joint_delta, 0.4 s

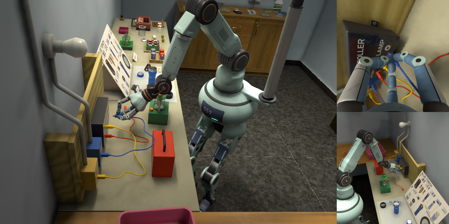R joints 12 33 122 -148 33 1, 535 -204 107, 62 -45 -64, -38 54 -75, 5, tips 0 -7 142, 11 4 144, -12 4 144. Torso joints 280. Base. Camera 1160 603 874, -62 -52 -59, -69 72 10

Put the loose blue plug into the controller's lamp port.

R504508497480510515503t500504498i473494482m528493482
